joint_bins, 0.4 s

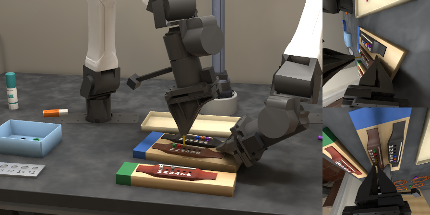R joints 40 5 110 49 82 -29, 303 -94 69, 11 27 -96, -94 35 -1, 6. L joints 31 30 109 26 35 20, 293 -15 26, -29 -78 -55, 19 52 -83, 0. Camera 1317 -111 477, -94 -2 -34, -2 100 -1

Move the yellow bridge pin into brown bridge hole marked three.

128 137 128 126 127 128 11 128 128 128 128 128 128 0
